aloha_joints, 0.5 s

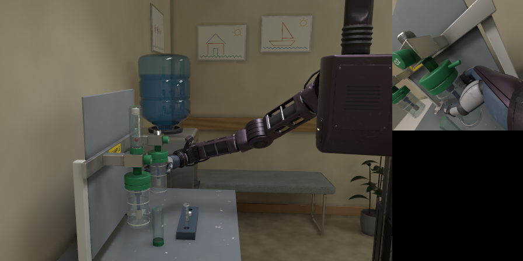R joints 47 30 -43 39 138 -60 -21, 604 -138 201, -14 96 -23, 99 15 2, 51, tips 14 7 105, 18 69 105, 4 70 106, -10 70 102, -23 65 92. Torso joints 741. Base. Camera 201 869 519, 26 -95 -16, -97 -26 0
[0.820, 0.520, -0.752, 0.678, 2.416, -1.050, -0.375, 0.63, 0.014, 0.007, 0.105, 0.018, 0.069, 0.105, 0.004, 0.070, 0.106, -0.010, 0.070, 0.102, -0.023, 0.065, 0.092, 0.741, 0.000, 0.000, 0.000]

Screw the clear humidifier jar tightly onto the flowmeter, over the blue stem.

[0.538, 0.567, -0.548, 1.051, 2.437, -0.657, -0.269, 0.75, 0.014, 0.001, 0.105, 0.018, 0.075, 0.105, 0.004, 0.077, 0.106, -0.010, 0.076, 0.102, -0.023, 0.072, 0.092, 0.742, 0.000, 0.000, 0.000]
